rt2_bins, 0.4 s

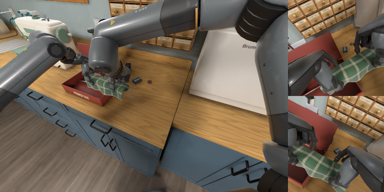R 547 51 1002, 10 21 -97, 84 -55 -3, 28, tips 16 13 124, 26 71 125, 6 44 66, -13 42 59. L 610 151 1003, -15 -18 -97, -83 56 3, 29, tips 17 -13 124, 26 -72 125, 6 -44 67, -13 -42 59. Base. Head -8 45. Camera 131 -11 1333, 70 -10 -71, -14 -99 0

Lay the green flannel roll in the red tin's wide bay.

0 164 194 129 128 128 128 221 128 128 128 128 128 128 128 128 128 128 128 128 163 193 130 127 127 129 219 128 128 128 128 128 128 128 128 128 128 128 128 128 128 128 128 128
